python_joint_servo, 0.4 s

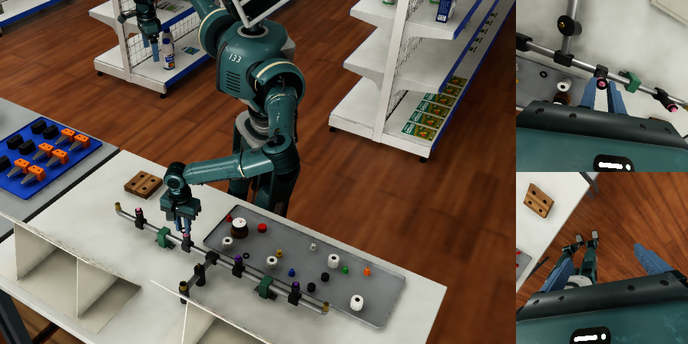R joints -11 113 36 129 -58 93 -131, 300 -296 1226, 0 0 -100, 0 -100 0, 110. L joints 94 67 -113 101 -92 71 -104, 433 361 976, -1 0 -100, 67 -74 0, 20. Torso joints 506. Base. Camera 721 1441 2127, -34 -68 -65, -90 44 1
right.servo_j([-0.197, 1.970, 0.628, 2.243, -1.009, 1.630, -2.288])
right.gripper.move(0.110)
left.servo_j([1.641, 1.162, -1.970, 1.768, -1.603, 1.243, -1.807])
left.gripper.move(0.020)
torso.move(0.506)
base.move(0.000, 0.000, 0.000)

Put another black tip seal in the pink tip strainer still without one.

left.servo_j([1.612, 1.163, -1.981, 1.797, -1.634, 1.209, -1.771])
left.gripper.move(0.016)
